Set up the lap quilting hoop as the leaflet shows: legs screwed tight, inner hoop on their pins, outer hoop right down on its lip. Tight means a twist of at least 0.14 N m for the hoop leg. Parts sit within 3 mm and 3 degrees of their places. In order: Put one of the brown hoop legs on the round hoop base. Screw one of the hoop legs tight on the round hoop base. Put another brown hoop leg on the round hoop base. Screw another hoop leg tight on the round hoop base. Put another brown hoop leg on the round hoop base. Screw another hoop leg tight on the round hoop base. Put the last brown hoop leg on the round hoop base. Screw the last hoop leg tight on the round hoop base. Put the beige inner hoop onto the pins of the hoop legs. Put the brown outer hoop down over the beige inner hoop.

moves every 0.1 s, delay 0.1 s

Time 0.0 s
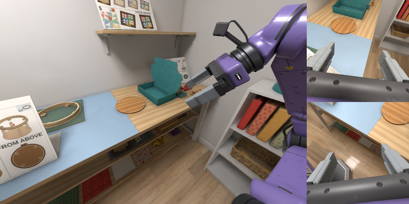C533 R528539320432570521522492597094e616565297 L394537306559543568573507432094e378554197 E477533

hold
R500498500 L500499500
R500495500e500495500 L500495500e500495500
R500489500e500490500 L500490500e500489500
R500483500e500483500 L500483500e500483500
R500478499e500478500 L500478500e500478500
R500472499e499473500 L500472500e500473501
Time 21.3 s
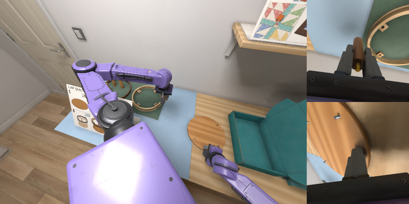C554 R583668288516582555477558422000e611592189 L526634358519594527406509534024e434574347 E558554

L552500451497516499500
L548501448497516500500
L545501445496515501500
L544501444496515502500
L544502445496515503500e568507510
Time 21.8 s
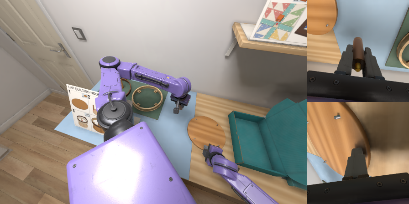C554 R583668288516582555477558422000e611592189 L548634338525595519416511553024e458577357 E558554

L545502446496516504500
L547503447496516505500
L549503449496515506500
L550503451497515507500e574504487
L552503454497515508500e574506479
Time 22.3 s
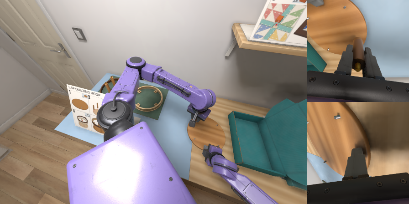C554 R583668288516582555477558422000e611593189 L565636318521597510428509568024e483579358 E558554

L553504456497516508500
L554504458497516509500
L553504460498516509500e565502461
L551504464498514509500e558504458
L546504468498513509500e550505457
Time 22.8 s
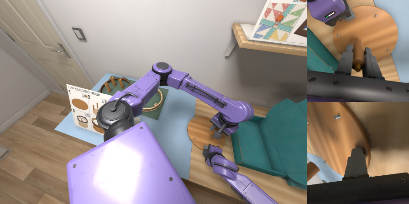C554 R583668288516582555476558422000e611593189 L587637300510599502444504583024e513579347 E558554

L537503476499510507500e539503462
L527502484499507505500e527502471
L516501492
hold
L503500500500501500500
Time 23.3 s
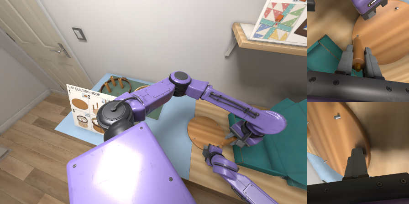C554 R583668288516582556476558422000e611593189 L602638290500600500455500589024e530580333 E558554

hold
hold
L500501501
hold
L500502501
L500506502
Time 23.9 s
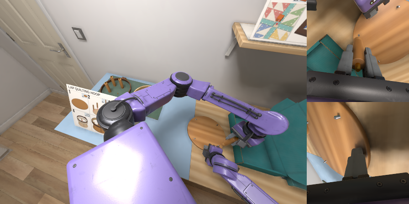C554 R583668288516582555476558422000e611592189 L602638290500600500456500590024e530580333 E558554

L501513502
L501521503
L501527503e498515499
L500527503e498516499
L500523502e499515498
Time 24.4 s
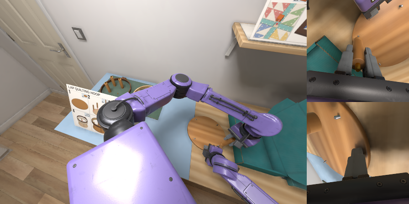C554 R583668288516582555476558422000e611592189 L602643290500600500456500590024e530583332 E558554

L500519501
L500516501
L500514501
L500513501500504500500
L501509501500523500500e499509498
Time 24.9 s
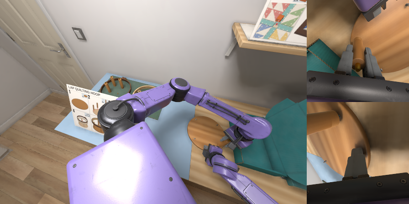C554 R583668288516582555476558422000e611593189 L602652291500600500456500590024e529588332 E558554

L501505500500545500500e498511498
L500503501500561500500e498513498
L500503501500569500500
L500502501500572500500e498512498
L500502501500573500500
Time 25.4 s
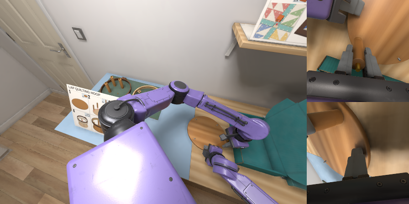C554 R583668288516582555476558422000e611593189 L602654291500600500514500599024e529592331 E558554

L501502501500573500500e497514497
L501502501500573500500
L500502501500573500500e497514497
L500503501500573500500
L500502501500573500500e497513497
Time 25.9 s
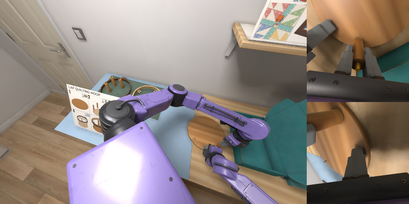C554 R583668288516582555476558422000e611593189 L602654291500600500592500539024e528596330 E558554

L500502501500573500500
L500502501500573500500e497512497
L500502501500573500500
L500502501500573500500e497512496
L500502501500573500500
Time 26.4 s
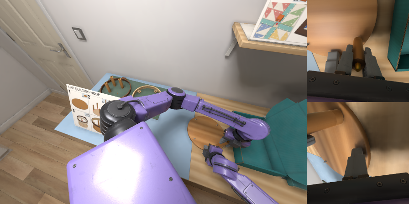C554 R583668288516582556476558422000e611592189 L602653291500600500580500440024e527600329 E558554

L500502501500573500500e497511496
L500502501500573500500
L500502501500573500500e498510496
L500502501500570500500
L500502501500550500500e498508496
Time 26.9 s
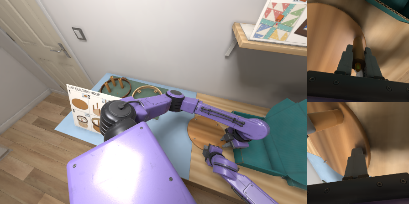C554 R583668288516582556476558422000e611593189 L602654291500600500479500402024e526604327 E558554

L500502501500528500500
hold
hold
hold
hold
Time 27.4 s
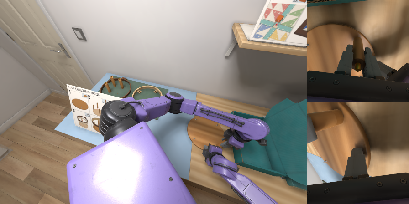C554 R583668288516582556476558422000e611593189 L602654291500600500448500415024e526605326 E558554

L500502501500493500510
L500502501500482500500
L500502502500464500500e500497503
L500500501500448500500
L500501501500437500500e501495503
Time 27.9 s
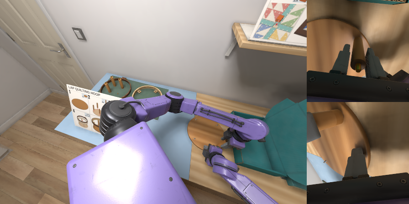C554 R583668288516582555476558422000e611593189 L602654291500600500470500405034e526605327 E558554

L501500501500432500500
L501500500500430500500e501494502
L500500501500430500500
L500500500500430500500e501493503
L500500501500430500500
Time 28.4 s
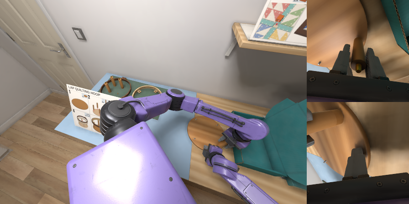C554 R583668288516582555476558422000e611593189 L602654291500600501562500422034e527602328 E558554

L500501500499430500500e502493502
L501500501499430500500e502492502
L500500501500430500500e502493502
L500500501500430500500
L500500501500430500500e503491502
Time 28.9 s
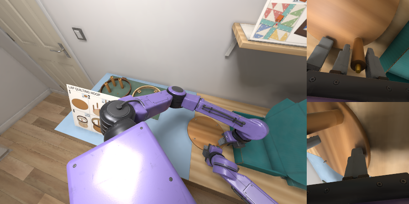C554 R583668288516582555476558422000e611592189 L602654291500600500599500510034e527598330 E558554

L500501500500429500500
L500500500500429501500e502491501
L501500500500430500500
L501500501499430500500e502491502
L501500500499430500500
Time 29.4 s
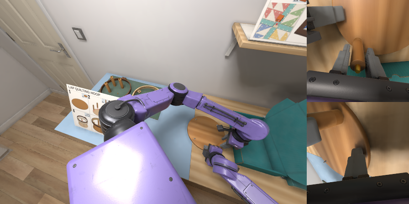C554 R583668288516582555476558422000e611593189 L602654291500600501544499590034e528594330 E558554

L500501501499430500500e502490502
L500500500500430500500e502491501
L500500500500430500500
L500500500500430500500e502489501
L501500501500430500500
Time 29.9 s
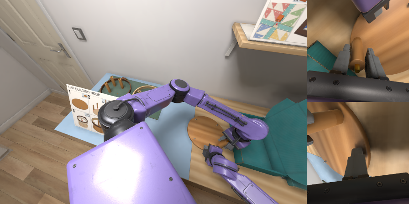C554 R583668288516582555476558422000e611593189 L602654291500600500448500586034e529589331 E558554

L501501501499431500500e502489501
L501501501499440500500
L500500501500455500466e500495501
L500500500500482500500
L500500500500510500500
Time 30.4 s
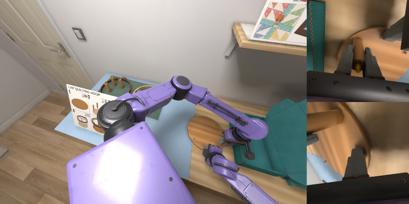C554 R582668288516582555476558422000e611593189 L602654291500600500401500517024e530585332 E558554

L500500500500537500500e497507501
L500500500500556500500
L500500500500567500500e498513499
L500500500500571500500
L499500500500572500500e497514499
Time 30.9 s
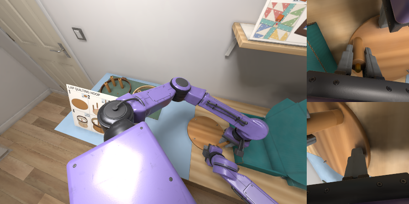C554 R582668288516582555476558422000e611593189 L602654291500600500438500578024e529588331 E558554

L499499501500572500500
L499499501500572500500e497514499
L499499501500572500500
L499499501500572500500e497513498
L499499501500572500500
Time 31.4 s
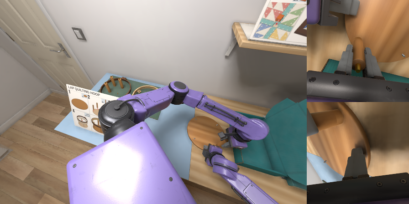C554 R582668288516582556476558422000e610592189 L602654291500600500535500594024e528593331 E558554

L499499501500572500500e497512498
L499499501500572500500
L500499502500573500500e498512497
L500499502500573500500
L500499502500572500500e497512497
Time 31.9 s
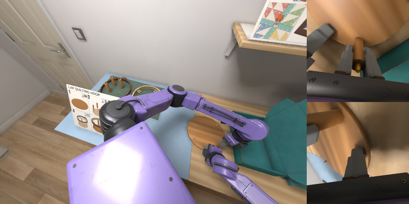C554 R582668288516582556477558422000e611593189 L602655291500600500596500527024e528596330 E558554

L500499502500572500500
L500499502500572500500e498510497
L500499501500572500500
L501499501500572500500e498510496
L501499501500572500500
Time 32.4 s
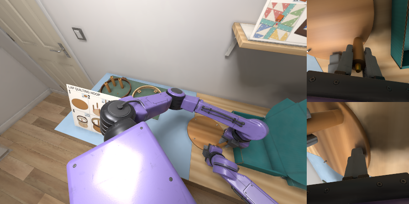C554 R583668288516582556477558422000e611593189 L602655291500600500573500431024e527601329 E558554

L501499501500573500500e498510496
L501499501500573500500
L501499501500572500500e498509496
L501499500500568500500
L501499500500549500500
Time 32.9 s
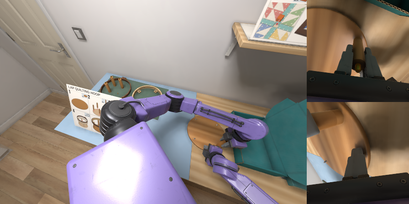C554 R583668288516582556477558422000e611592189 L602655291500600500469500405024e526605327 E558554

L501499500500527500500
L501499500500511500500
hold
hold
hold
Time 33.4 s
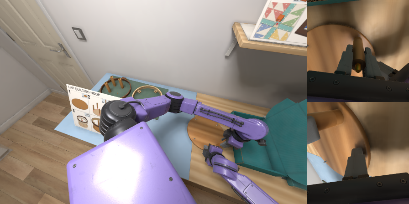C554 R583668288516582556477558422000e611592189 L602655291500600500447500415024e526605327 E558554

hold
L501499500500492500510e500501499
L501499500500481500509
L500500500500463500500e501499500
L500501500500447500500
L500501500500437500500e501495503
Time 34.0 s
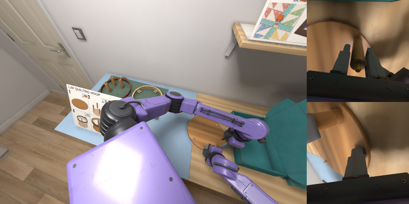C554 R583668288516582556477558422000e611593189 L602654291500600500463500407033e526605327 E558554

L501501501500432500500e501494503
L501500500500430500500
L500500500500430500500e502492503
L500500500500430500500e502492503
L500500501500430500500e502493502
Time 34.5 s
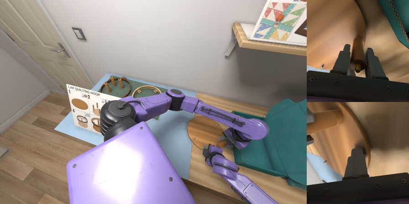C554 R583668288516582556477558422000e611592189 L602654291500600501562500422033e527601328 E558554

L500500501500430500500
L500500501499430500500e502491503
L501500500499430500500e502492502
L500501500499430500500
L501500501500430501500e502491502
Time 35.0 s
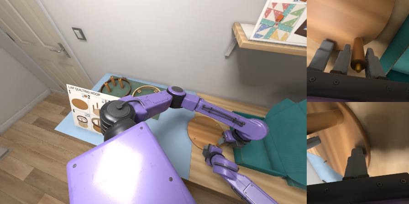C554 R583668288516582556477558422000e611593189 L602654291500600500600500500033e527598330 E558554

L500500501500430501500
L500500500500429501500e503491501
L500500500500429500500
L500500500500430500500e501491502
L501500500500430500500
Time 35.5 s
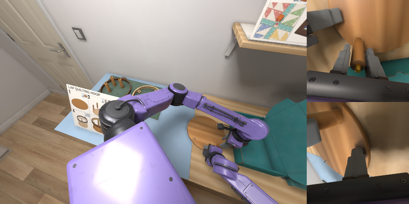C554 R583668288516582556477558422000e611593189 L602654291500600500553500585033e528594330 E558554

L501500500500430500500e502491501
L501500500500430500500
L500501500499430500500e500491503
L500500501499430500500e502489502
L500500501500430500500e502490501
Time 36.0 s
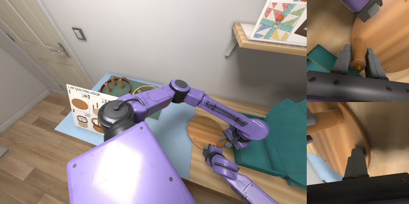C554 R583668288516582556477558422000e611593189 L602654291500600500457500590033e529589331 E558554

L501500501500432500500
L501500500500440500500e502491500
L501500500500454500467
L500500500500482500500
L500500500500510500500
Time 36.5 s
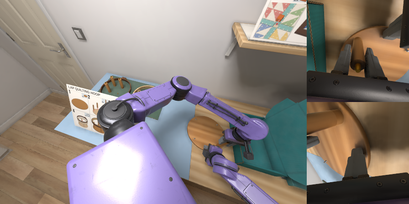C554 R583668288516582556477558422000e611592189 L602654291500600500402500518024e530585331 E558554

L500500500500537500500e498509500
L500500500500556500500
L500500500499567500500e497513500
L500500500500571500500e498513499
L500500500500572500500
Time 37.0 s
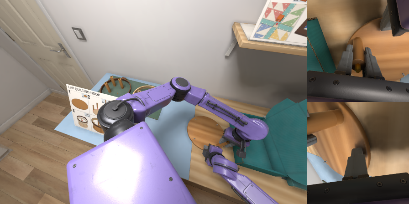C554 R582668288516582556477558422000e611593189 L602654291500600500430500572024e529588331 E558554

L500500500500572500500e498513498
L500500500500572500500e498513498
L500500500500572500500e498514497
L500500500500572500500
L500500501500572500500e499511497
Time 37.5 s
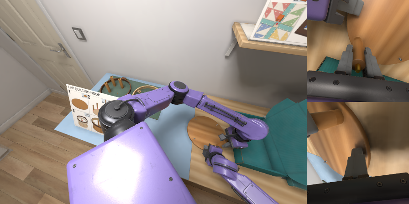C554 R582668288516582556477558422000e611592189 L602654291500600500515500599024e528593331 E558554

L500500501500572500500
L500500501500572500500e498512497
L500500501500572500500
L500500501500572500500e498511497
L500500501500573500500e498511497
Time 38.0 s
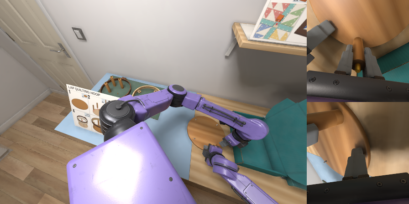C554 R583668288516582556477558422000e611593189 L602655291500600500596500528024e527598330 E558554

L500500501500573500500
L500500501500572500500e498511496
L500500500500572500500
L500500500500572500500e498510496
L500500500500572500500
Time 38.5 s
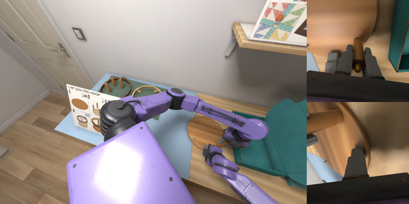C554 R583668288516582556477558422000e611593189 L602654291500600500579500439024e527601329 E558554

L500500500500572500500e498509496
L500500500500573500500
L500500500500573500500e498509496
L500500500500569500500
L500500500500549500500e498507497
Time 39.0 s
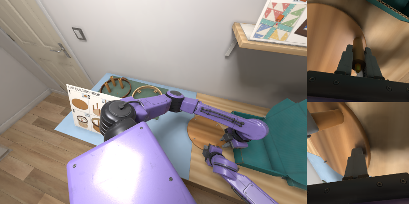C554 R583668288516582556477558422000e611593189 L602655291500600500478500402024e526605327 E558554

L500500500500527500500
hold
hold
hold
hold
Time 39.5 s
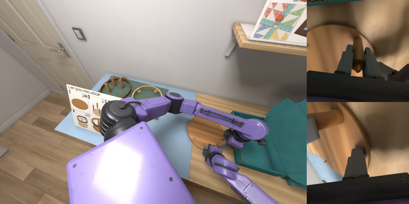C554 R583668288516582556477558422000e611593189 L602655291500600500447500415024e526606326 E558554

L500500500500492500510
L500500500500482500509
L500500501500464500500e500497502
L501500501500448500500
L501500501500437500500e501494503
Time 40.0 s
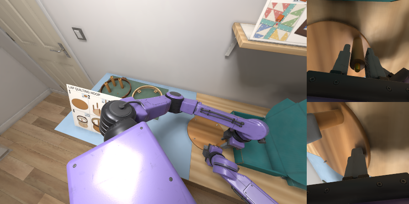C554 R583668288516582556477558422000e611593189 L602654291500600500470500405033e526604327 E558554

L501500501500432500500e501494503
L500500500500430500500
L500500500500430500500e501493503
L500500500500430500500
L501500500500430500500e502493502
